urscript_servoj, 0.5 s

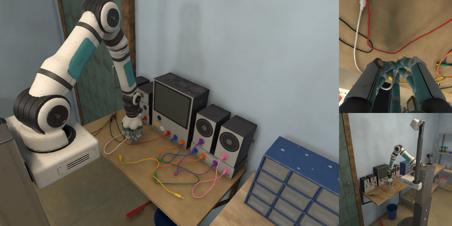R joints -15 44 120 2 16 133, 470 114 77, 0 1 -100, -49 -87 0, 6, tips 0 -12 145, 16 -5 144, 7 9 146, -5 8 144, -9 -2 144. Torso joints 894. Base. Camera -96 -623 853, 63 55 -55, 69 -72 7
servoj([-0.2642, 0.7700, 2.0906, 0.0275, 0.2804, 2.3234])
rq_move(245)
set_thumb([0.000, -0.012, 0.145])
set_index([0.016, -0.005, 0.144])
set_middle([0.007, 0.009, 0.146])
set_ring([-0.005, 0.008, 0.144])
set_little([-0.009, -0.002, 0.144])
set_torso([0.894])
set_base([0.000, 0.000, 0.0000])

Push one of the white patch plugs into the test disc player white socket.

servoj([-0.1066, 0.8932, 1.9460, -0.0060, 0.3029, 2.2014])
rq_move(255)
set_thumb([0.000, 0.001, 0.138])
set_index([0.001, -0.001, 0.135])
set_middle([-0.006, -0.008, 0.133])
set_ring([0.005, -0.006, 0.133])
set_little([0.006, 0.002, 0.134])
